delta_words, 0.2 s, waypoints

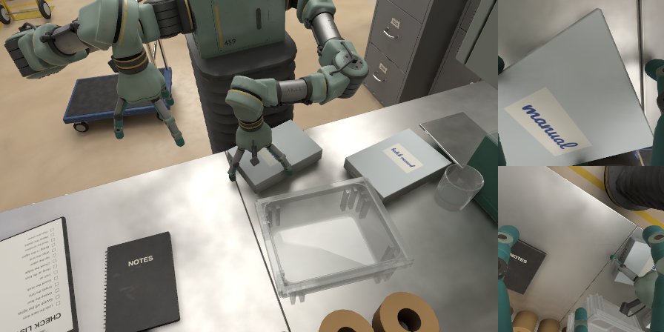R -242 491 549, 0 100 0, 96 0 29, 142, tips 0 -82 147, 71 41 147, -71 41 147. L -23 693 596, 6 100 3, -85 7 -52, 142, tips 0 83 145, 81 -46 140, -85 -48 136. Camera 717, -5 76 64, 100 7 0

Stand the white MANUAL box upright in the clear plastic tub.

R right 0 tipaway 0 L up 2 tipaway 0 close 28t500482505i466518511m530517512
